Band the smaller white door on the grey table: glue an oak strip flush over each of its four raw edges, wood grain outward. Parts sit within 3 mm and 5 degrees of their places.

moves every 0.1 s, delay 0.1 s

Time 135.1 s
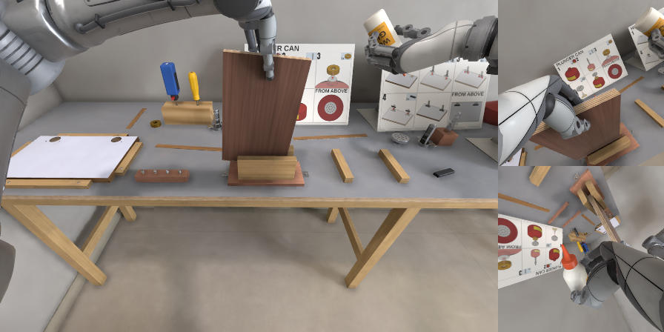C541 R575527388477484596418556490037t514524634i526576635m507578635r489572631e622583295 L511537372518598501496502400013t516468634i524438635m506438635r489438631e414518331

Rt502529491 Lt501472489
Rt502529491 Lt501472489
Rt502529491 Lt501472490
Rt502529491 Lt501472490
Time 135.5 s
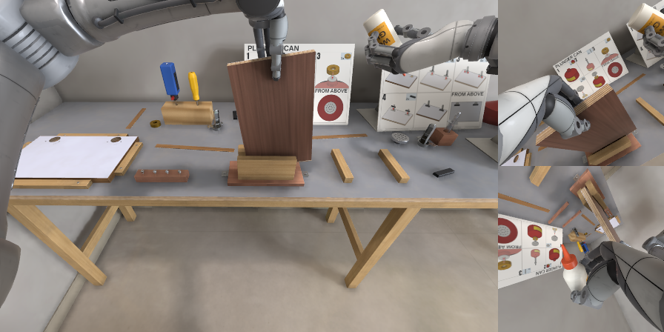C541 R575526388477484596418556489037t514524634i526576635m507578635r489572631e622583295 L513537372514599502496503400013t516468634i524438635m506438635r489438631e420516332

Rt502529491 L500500499500500503500t501472490
Rt502529491 L501504499500499507500t501472489
Rt502529491 L501509499500499510500t501472489
Rt502529491 L501513499500500511500t501472490
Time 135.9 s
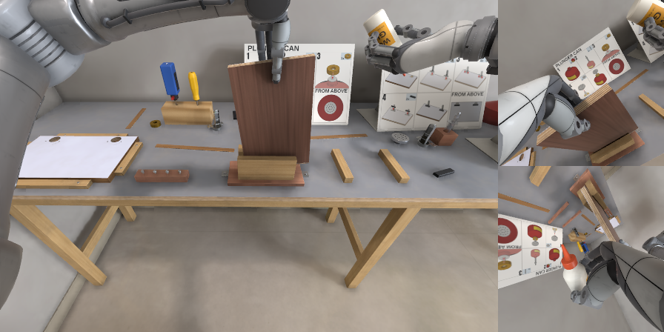C541 R575526388477484596418556489037t514524634i526576635m507578635r489572631e622583295 L513539372509600502496502400013t516468634i524438635m506438635r489438631e422515333

Rt502529491 L500515499500500509500t500472490
Rt502529491 L499514499500500504500t500472490e504504502
Rt502529491 L498509498t500472490e500503501
Rt503529491 Lt500472490
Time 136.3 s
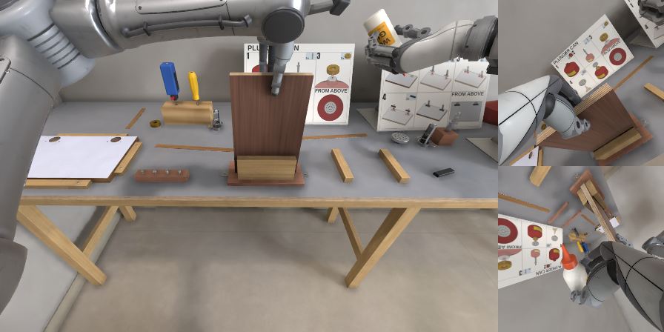C541 R575526388477484596418556489037t514524634i526576635m507578635r489572631e622583295 L513546373497600502496502400013t516468634i524438635m506438635r489438631e426515334

Rt503529491 L498499499t500472490
Rt503529491i497483495 Lt500472490
Rt503529491 Lt500474490
Rt503529491 L498501498t499487496i500508497m500504498r500501500
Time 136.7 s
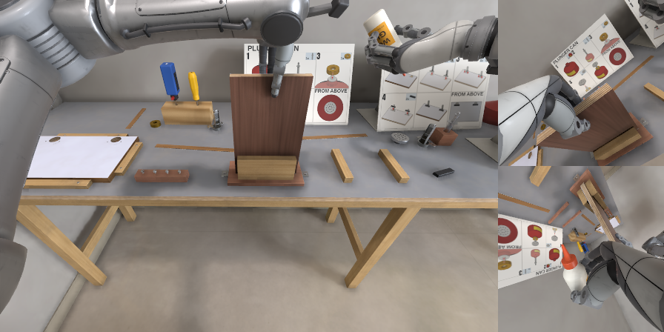C541 R575526388477484596418556489037t514524634i526576635m507578635r489572631e622583295 L513547373497600502496502400013t516468634i524438635m506438635r489438631e426515334

Rt503529491 L498501498t500501500i500499500m500500501r500499500
Rt503529491 Lm500499500
Rt503529491 L498500499i499499500m500499500r500499500
Rt503529491 L498490499t500500499i500499500m500499499r500499500
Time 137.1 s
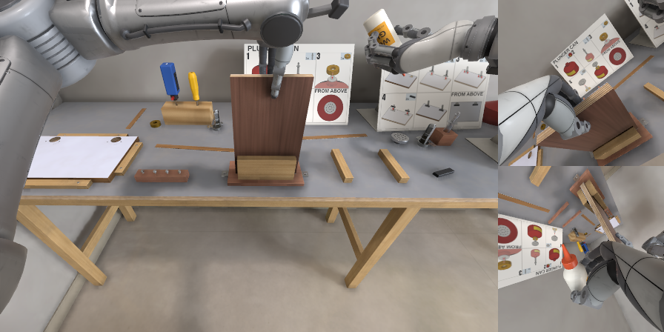C541 R575526388477484596418556489037t514524634i525576635m507578635r489572631e622583295 L513547373497600502496502400017t515470634i524437636m506437636r489437631e426515334

Rt503529491 L498475499t500501500i500499500m500498500r500498500
Rt503529491 L489468504502497498500t499504500i500494500m500494500r500494500
Rt503529491 L474470511506492496500t499507500i500490500m500490500r500490500
Rt503529492 L462477517508488494500t499508500i501488500m500488500r500489500
